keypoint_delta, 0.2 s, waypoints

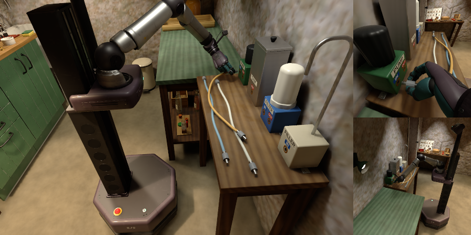R 277 550 1090, 63 78 -1, -1 0 -100, 15, tips 17 33 124, 23 62 125, 6 63 126, -10 43 56, -22 42 51. Base. Camera 1402, -4 62 78, 100 7 0

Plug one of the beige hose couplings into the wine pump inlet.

R516496508490508474487507503t505524491i499488495m499484492r500500500l500500500
